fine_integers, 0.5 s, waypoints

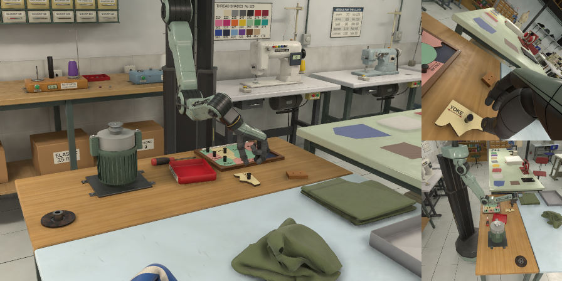R 433 407 97, -4 6 -100, -51 86 7, 25, tips 19 34 149, 31 78 150, 8 79 150, -13 49 79. Base. Camera 1929 602 679, -92 -22 -32, -24 97 2
43274,40687,9682,8271,-30103,-1080,2474,1926,3440,14883,3079,7791,15023,833,7858,14991,-1339,4872,7942,0,0,0

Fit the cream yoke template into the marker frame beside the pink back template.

41581,39671,3981,8270,-30106,-1084,2536,1936,3426,14886,3077,7796,15021,857,7891,14974,-1337,4872,7953,-1,-1,-1
